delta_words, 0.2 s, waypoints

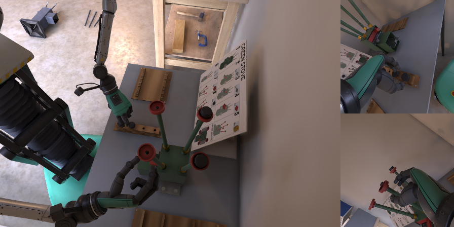R -57 544 153, 49 -18 85, 86 -8 -51, 34, tips 15 22 124, 24 72 125, 6 72 125, -10 40 66, -21 39 59. L -192 806 428, 1 100 0, -58 1 82, 40, tips 15 -19 125, 24 -74 125, 6 -74 125, -10 -40 66, -22 -39 59. Base. Camera 883, 2 87 49, 100 -2 0

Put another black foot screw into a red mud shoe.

R right 0t500500500i500501500m500501499r500500500l500500500 L down 4 tipaway 0 close 1t500499500m500500500r500500500l500500500 B500500500
